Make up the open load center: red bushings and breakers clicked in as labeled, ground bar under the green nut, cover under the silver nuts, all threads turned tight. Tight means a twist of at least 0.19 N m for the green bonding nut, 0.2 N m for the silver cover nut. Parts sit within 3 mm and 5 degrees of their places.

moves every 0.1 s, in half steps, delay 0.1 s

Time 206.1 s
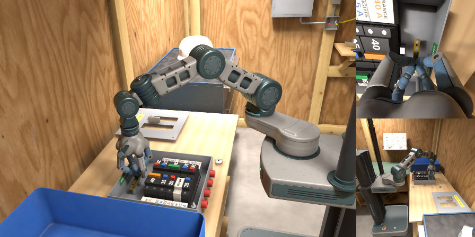C528 R452659452500600501448499585007t500486653i513500653m500513653r487500654e516571477

R500508500500558500500
R500508500500560500500
R500508500500560500500e502508502
R500508500500560500500
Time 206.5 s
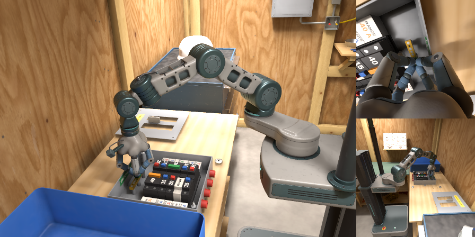C528 R452659452500600500486500599007t500486653i513500653m500513653r487500654e516571477

R500508500500560500500
R500508500502562500500
R500508500502562500500
R500508500500562500500
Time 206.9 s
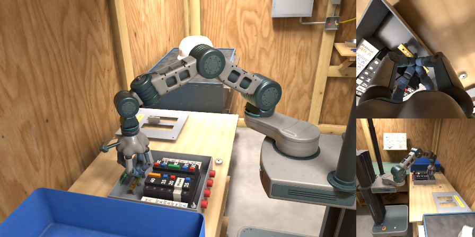C528 R452659452500600500527500596007t500486653i514500653m500513653r487500654e516571477

R500508500500564500500
R500510500500564500500
R500510500500564500500
R498510500500560500500
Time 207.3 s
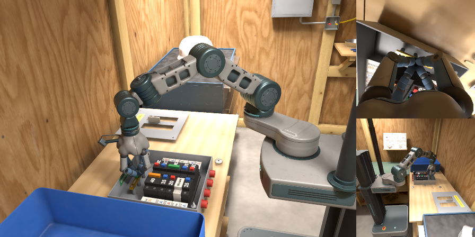C528 R452658452500600501563500577009t500485654i515500654m500513654r487500654e516570476

R498510502500540500500
hold
hold
Rr525500482
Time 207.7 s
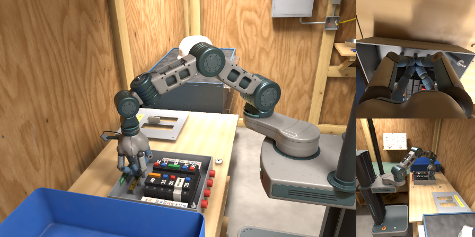C528 R452658452500600500581500558008t500486654i514500654m500513654r487500654e516570476

R498508500t500508495i482500489m500483489r517500489
R498506500t500497501i499500499m500500499r500500499
R498500502t500488503i512500503m500513503r487500503
R500480504500500500500t500486504i514500504m500516504r485500504e506498506
R501456512500494500500t500488504i514500504r485500504e511492511
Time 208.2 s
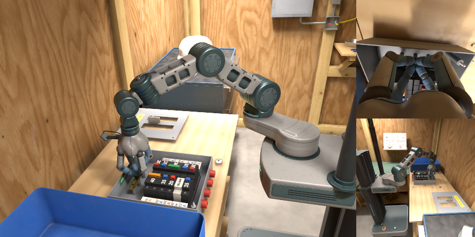C528 R452658453500600500582500557019t500480655i518500655m500518654r482500655e516569476

R503442538500472500500t500495502i507500502m500507502r493500502
R503446566500448500500t500499501i502500501m500502501r498500501
R502466588500432498500
R505486598500424498500t500501499
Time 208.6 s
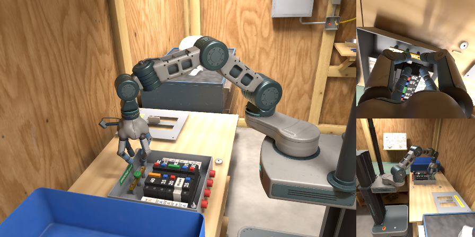C528 R452647463499600500564500577037t500472658i528500658m500528657r472500658e519566482

R505502600500420500500
R503506602500420500500
R503508602502422500500
R503512600502420500500i498500499m500498499r502500499e509512545
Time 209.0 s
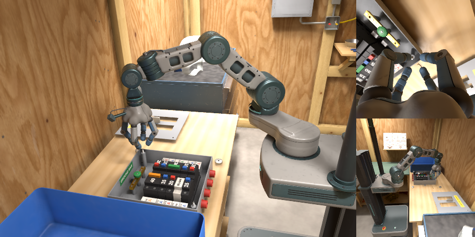C528 R453647485500600500510500600036t500473657i528500658m500528658r472500658e523565492

R505510600500420500500i499500500m500499500r501500500
R505510600500420500500
R503510598500420500500
R503510598502420498500
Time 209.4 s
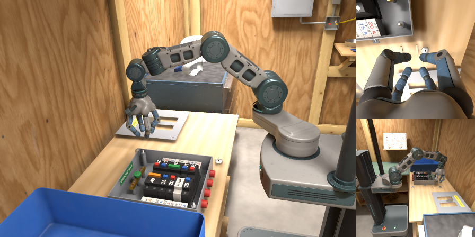C528 R455649506500600500452500588035t500473657i527500658m500527657r473500658e525567503

R505510602502420500500
R505510602500420500500
R503508600500420500500e497530548
R503510598502420500500i499500499m500499499r501500499
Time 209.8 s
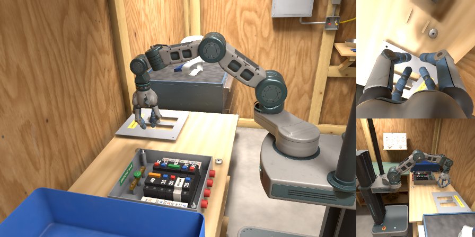C528 R456651528500600500411500545035t500473657i527500658m500527658r473500658e525570512

R505512600502420500500t500501501i500500499m500499500
R505510600502422500500
R503510598500422500500t500501500i501500500
R502510590500426500500r499500501
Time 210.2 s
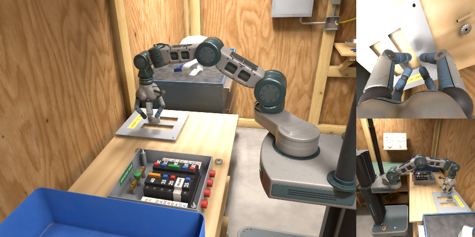C528 R457653550500600500401500488034t500473658i526500657m500526657r474500657e524576523

R503508572502442500500
R501504550502458500500
R500500524502478500500
hold
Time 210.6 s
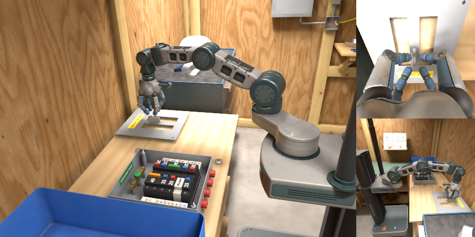C528 R457655564500600500413500451033t500474657i527500657m500526658r473500658e521583530

hold
R500500498
R500504500
R502518500
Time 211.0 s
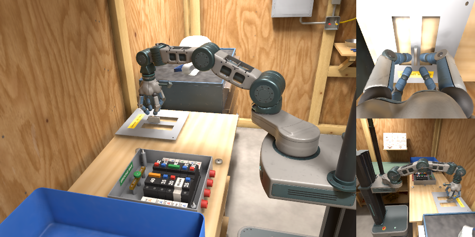C528 R457655564500600501413500450033t500474657i527500657m500526658r473500658e521583530

R504534498
R504540498e504516504
R502534500t500504501i496500501m500495500r506500500
R498520500
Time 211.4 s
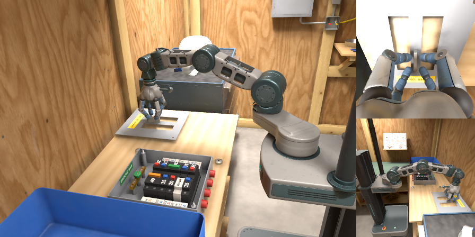C528 R458662564500600501413501450033t500474657i527500657m500526658r473500658e521585530

R500508500t500505500i495500500m500495500r506500500
R500502500t500506500i494500500m500495500r506500500
Rt500506500i494500500m500495500r506500500
Rt500506500i495500500m500495500r506500500
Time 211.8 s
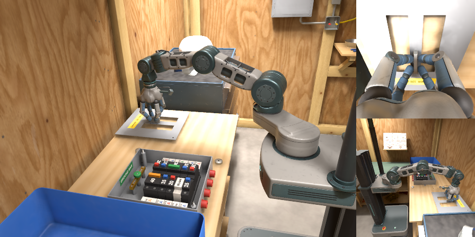C528 R458664564500600501413500450021t500480658i521500658m500520658r480500658e521586531

Rt500501500i494500500m500499500r501500500
Rt500513493i482500490m500482490r519500489
Rt500524484i465500475m500465475r536500474
Rt500533476i455500461m500455462r546500460
R498498498t500531478i457500463m500457464r544500462
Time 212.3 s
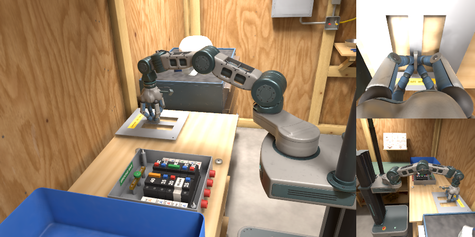C528 R458664564500600501413501450013t500484657i516500657m500516657r484500657e521587531

Rt500526483i463500471m500463472r538500470
Rt500521487i469500477m500469478r533500477
R500496500
hold
R502482500
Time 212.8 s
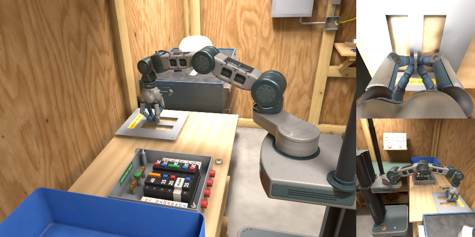C528 R458664564500600501413500450012t500485656i516500657m500516656r484500657e521587531

R502458498
R503428486t500524484i464500473m500464474r537500472
R505402464t500527482i461500469m500461470r540500468
R512404435t500530479i458500464m500458465r543500463
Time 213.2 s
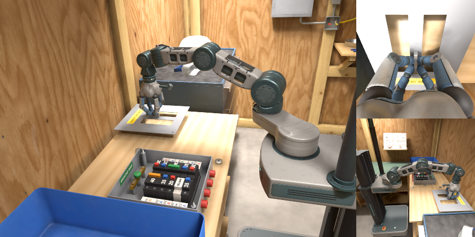C528 R458654562500600501413500450012t500485656i516500657m500516656r485500657e522583530

R517428405e537446457
R520460384e541452451
R519482376t500529479
R519492372
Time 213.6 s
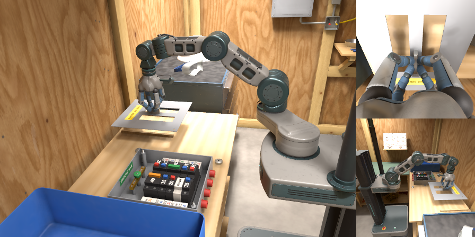C528 R461642541500600501413500451011t500485656i516500656m500516656r485500657e529571520

R521496372
R523496372
R521498372
R519498372e519488453
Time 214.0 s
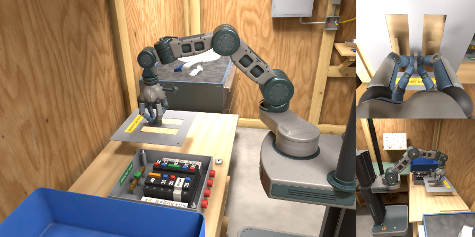C528 R465642513500600501413500451011t500485656i516500656m500516656r485500657e536563509

R519496374
R521496374
R521496374
R521496372
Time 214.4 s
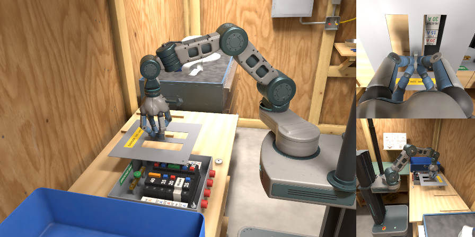C528 R469642486500600501413501451011t500485656i516500656m500516656r485500657e539560498

R521496374
R520496378e497508450
R518496384e491510451
R517496405
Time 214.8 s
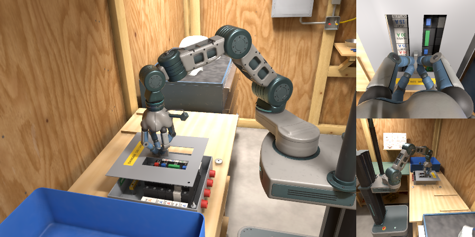C528 R474642459500600501413501451011t500485656i516500656m500516656r485500657e538559487

R511496431
R507496461
R503496484
hold
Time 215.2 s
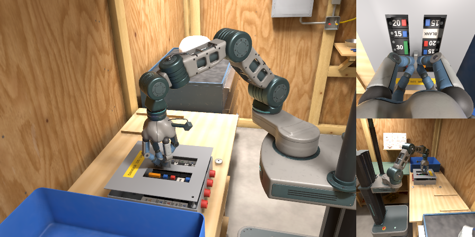C528 R476642445500600501413501451011t500485656i516500656m500516656r485500657e537560480

hold
hold
hold
hold
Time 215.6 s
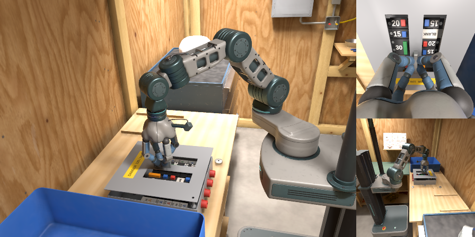C528 R476642445500600501413501450011t500485656i516500656m500516656r485500657e537560480

R502494502t500529480i458500463r543500463
hold
hold
hold
R500506502500498502500
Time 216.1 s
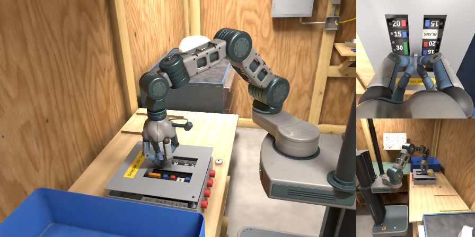C528 R476642446500600501413501450011t500485656i516500656m500516656r485500657e537560480

R500518502500498504500
R500520502
R500516500
R502514502
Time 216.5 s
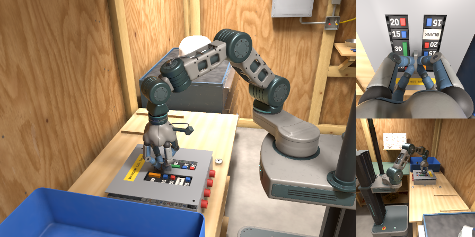C528 R476646446499600501414499450011t500485656i516500656m500516656r485500657e537561479

R502514500
R500514500
R500514500
hold
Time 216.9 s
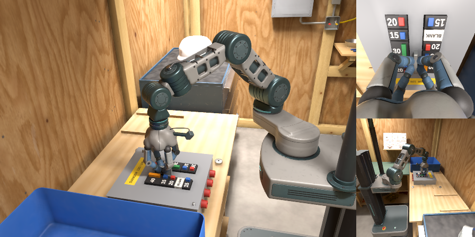C528 R476650446499600501414499450011t500485656i516500656m500516656r485500657e536562479

hold
R500506502t500522486i466500474m499466475r535500474
R500504502t500508496i487500493m500487493r513500493
R500502500t500499500i501500500m500501500r499500500
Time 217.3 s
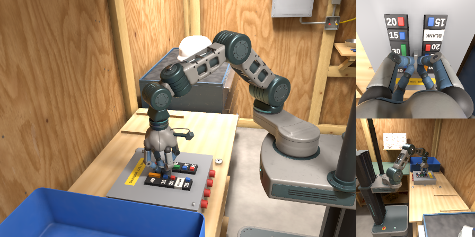C528 R476650446498600501414499450012t500485656i516500656m500516656r485500657e536562479

Rt500497500i503500500m500503500r497500500
R500498502t500497500i503500500m500503500r497500500
R500492502
R498474504500498500500
R495456510500492500500t500499499i501500499m500501499r499500499
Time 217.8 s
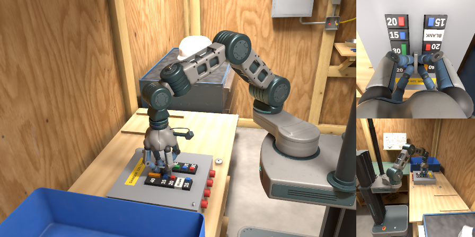C528 R476650446499600501414499450020t500481657i520500657m500520657r481500657e536561479

R484454533502476500500r498500499
R470466558502458498500t500497500i503500500m500503500r496500500
R458490581500440498500t500496501i503500501m500503501
R449512596500428498500t500496501i503500501m500504501r496500501e477516538
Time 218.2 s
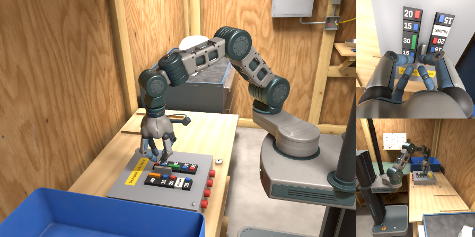C528 R472641453499600501424500435022t500480656i521500656m500521656r479500656e536559482

R445520604500422500500t500497501i503500501m500503501e471528540
R445522606502420500500t500497501m500503501r497500501
R445522606502420500500
R445524604500422500500t500498500i503500500m500502500r498500500
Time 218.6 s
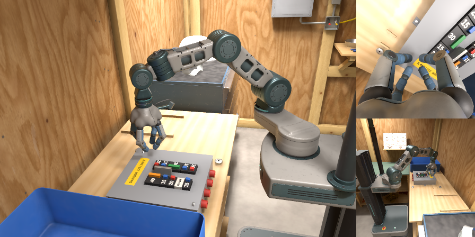C528 R461644475499600500470500405030t500475657i524500657m500525657r476500657e530564491

R445524604500422500500i502500500m500502500r498500500
R447528600500424500500t500498500i502500500m500502500r498500500
R456544583502436502500
R466560563502450502500
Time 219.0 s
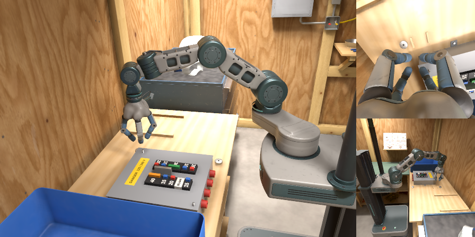C528 R450650497501600500528500404034t500473657i527500657m500527657r473500657e520571500

R480558535502472502500
R491546513500490502500e490526507
R498524500e496516502
R502508498
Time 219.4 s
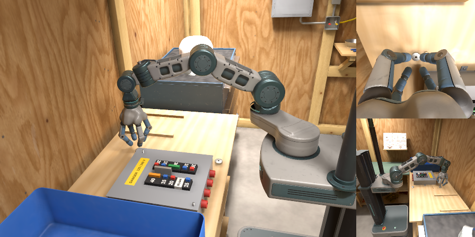C528 R445661507500600500550500413036t500472657i527500657m500527657r473500658e515578503

hold
hold
R500518500
R502536500500500498500
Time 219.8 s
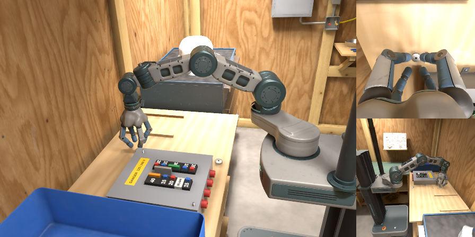C528 R445663506500600500550500413036t500472657i527500657m500527657r473500658e515579503

R502540500
R500534500t500506500i494500500m500494500r506500500
R500520500t500512500i488500500m500488500r512500500
R500510500t500509500i491500500m500491500r509500500
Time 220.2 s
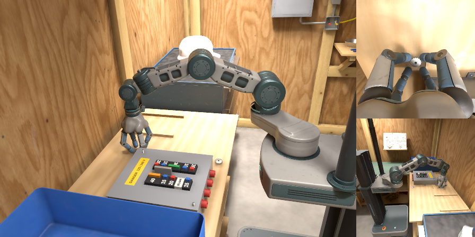C528 R445670506501600500550500413034t500473657i526500657m500527657r473500658e513582504

Rt500502499i495500498m500495498r505500498
Rt500505496i490500494m500490494r510500494
Rt500509494i484500491m500484491r515500491
Rt500509495i485500492m500486492
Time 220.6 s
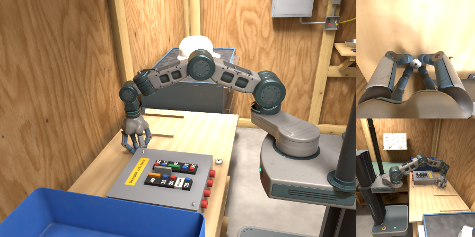C528 R445671506500600500550500413025t500478658i522500658m500522658r478500658e513583504

R500496500t500506497i488500494m500489494r512500494
R502476498500498500500t500504498i491500496m500491496r509500496
R502450494500496500500
R508426477502488500500t500505498m500491496
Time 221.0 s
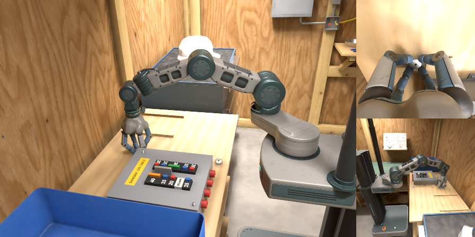C528 R445669506500600500550500413024t500478657i522500657m500522657r478500657e513582503

R515412457502478500500e527460478
R520422442500470500500i490500495
R522442442500468500500t500506497i488500494m500489495r511500495
R518462447500470498500t500507497i487500494m500487494r513500494
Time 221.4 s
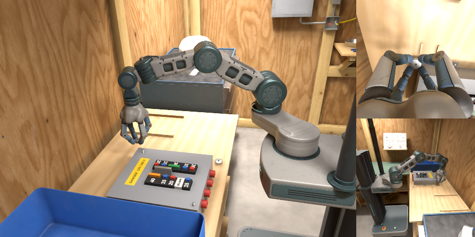C528 R448653498500600501562501422025t500478657i522500657m500522657r478500657e519573500

R519472451500474498500t500508496i486500493r514500493
R520478444500470498500m500486493
R524484438500466498500
R519504451500474498500t500507497
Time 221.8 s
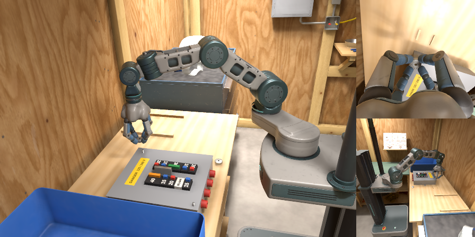C528 R452646487500600501578501437024t500479656i521500657m500522657r478500657e523568495

R508520473498486500500
R501520492498494500500t500506498i489500495m500489495r511500495
Rt500504499i491500496m500491496r509500496
hold
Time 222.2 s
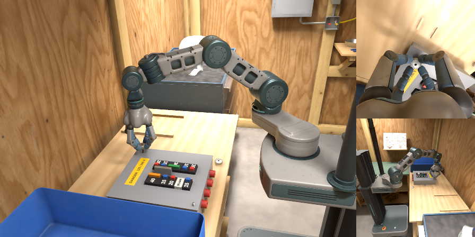C528 R455648480500600501586500448024t500478656i521500657m500522657r478500657e524568492

hold
R500504502500484500500t500505498
R500508504500466500500
R500510502498460500500
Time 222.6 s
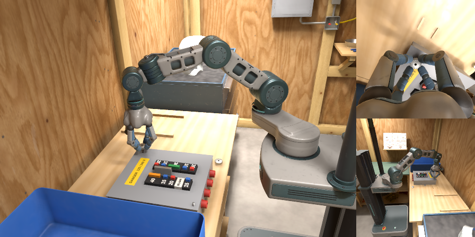C528 R455649479501600501588500453025t500478657i522500657m500522657r478500657e524568492

R500508502498460502500t500507497i488500495m500489495r511500495
R500510502500460502500i487499494m500488495r513499494e502510502
R500510500500462500500t500508496i486499493m500487494r514499493
R500512500500476500500
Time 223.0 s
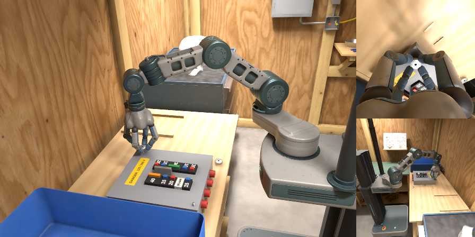C528 R455651480500600500598500481024t500478657i522500657m500522657r478500657e524569492

R498510500500496500500
R500504500500528500500t500505498i488499495m500489495r511499495
R500500500500558500500t500504499i491499496m500491496r509499496
R500500500500586500500r510499496
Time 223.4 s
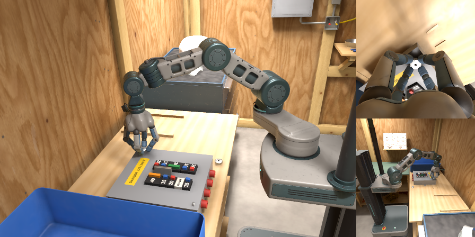C528 R455653480500600500599500484024t500479656i521500656m500522657r478500657e523570492

R500500500500606500500t500506498i489499495m500489495r512499495
R500500500500616500500t500507497i487499494m500487494r513499494e498504500
R500500500500620500500i487499494r514499494
R500500500500620500500i487499494
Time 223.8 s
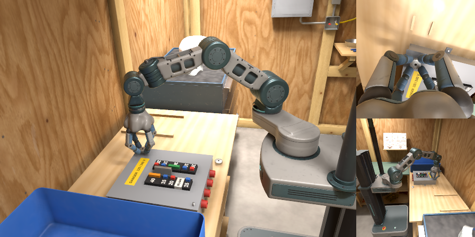C528 R455653480500600500562500421024t500478657i521500657m500522657r478500657e523569492

R498500500500618500500i487499494
R500500500500618500500i487499494e500502500
R500500502500618500500
R500500502500618500500
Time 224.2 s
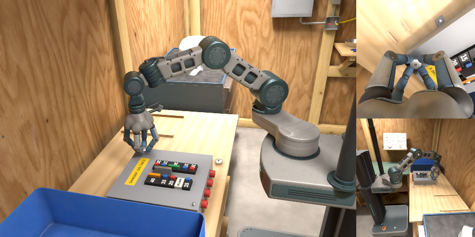C528 R455653480500600500478500402024t500478657i521500657m500521657r478500657e523569492

R498500500500618500500
R500500500500618500500
R500500502500620500500e498502500
R500500502500620500500
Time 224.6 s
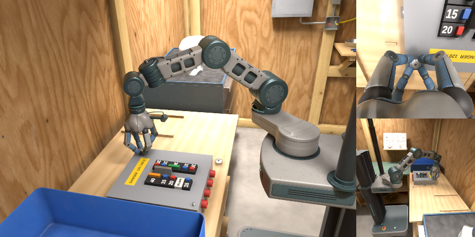C528 R455653480500600500411500455024t500478657i521500657m500521657r478500657e523568492

R500500502500618500500
R500500502500618500500
R500500502500618500500e500502502
R500500502500618502500
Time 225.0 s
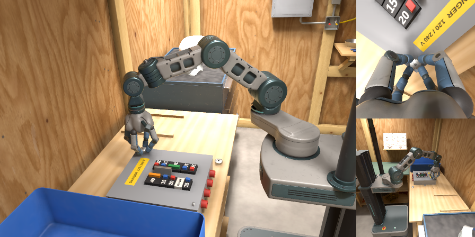C528 R455653480500600501409500541024t500478657i521500657m500521657r478500657e523567492

R500500502500618502500i487499494r514499493
R500500500500620500500
R500500500498620500500
R500500500500618502500e502500500
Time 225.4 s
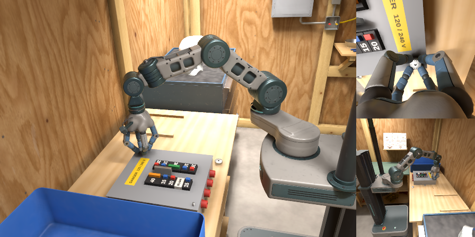C528 R455653480500600501474500597024t500478657i521500657m500521657r478500657e522567492

R500500500500618502500
R500500500500618500500
R500500500500614500500
R500500502500596500500i487499494r514499493e502502502
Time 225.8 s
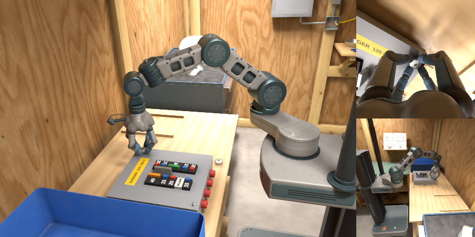C528 R455653480500600500558500581024t500478657i521500657m500521657r478500657e522566492

R500500500500574500500i487499494r514499493
R500500500500540500500i487499494r514499493
R500500500500514500500i487499494r514499493
Rt500506497i489499495m500489495r512499494
